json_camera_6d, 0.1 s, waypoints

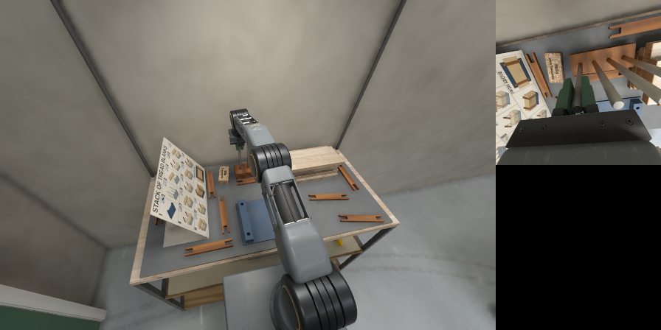R -43 -96 925, -4 52 85, 98 -15 14, 14. Base. Head -12 46. Camera 817, 0 -70 -72
{"arm": {"position": [-0.043, -0.096, 0.925], "rotation": [-0.201, -0.838, 0.507, 0.978, -0.149, 0.143], "gripper": 0.014}, "base": [0.000, 0.000, 0.000], "head": [-0.203, 0.798]}

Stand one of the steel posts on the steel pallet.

{"arm": {"position": [-0.043, -0.102, 0.918], "rotation": [-0.209, -0.836, 0.507, 0.977, -0.155, 0.149], "gripper": 0.000}, "base": [0.000, 0.000, 0.001], "head": [-0.204, 0.797]}
